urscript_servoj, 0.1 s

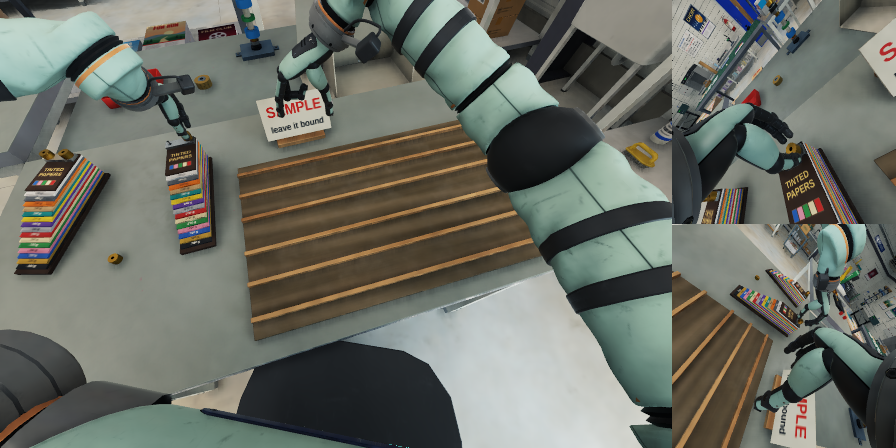R joints 98 11 -39 54 -124 103 107, 544 133 152, 0 0 -100, -16 99 0, 50, tips 13 -3 104, 12 82 105, 5 36 62. L joints 130 93 -124 116 -134 74 -114, 529 386 103, 0 0 -100, -85 -53 0, 23, tips 12 -22 104, 19 -57 105, 5 -58 105. Torso joints 176. Base. Head 9 49. Camera 177 14 424, 48 10 -87, 15 -99 -3
servoj([1.7057, 0.1906, -0.6820, 0.9400, -2.1725, 1.7918, 1.8699]) # right
rq_move(98) # right
set_thumb([0.013, -0.003, 0.104]) # right
set_index([0.012, 0.082, 0.105]) # right
set_middle([0.005, 0.036, 0.062]) # right
servoj([2.2623, 1.6211, -2.1646, 2.0227, -2.3364, 1.2852, -1.9815]) # left
rq_move(183) # left
set_thumb([0.012, -0.022, 0.104]) # left
set_index([0.019, -0.057, 0.105]) # left
set_middle([0.005, -0.058, 0.105]) # left
set_torso([0.176])
set_base([0.000, 0.000, 0.0000])
set_head([0.1509, 0.8494])

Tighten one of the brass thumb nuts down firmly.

servoj([1.7073, 0.1913, -0.6815, 0.9392, -2.1718, 1.7928, 1.8691]) # right
set_thumb([0.012, -0.003, 0.104]) # right
set_index([0.012, 0.081, 0.105]) # right
set_middle([0.005, 0.037, 0.062]) # right
servoj([2.2788, 1.4656, -2.1728, 1.9467, -2.3416, 1.5926, -1.7134]) # left
set_base([0.000, 0.000, 0.0001])
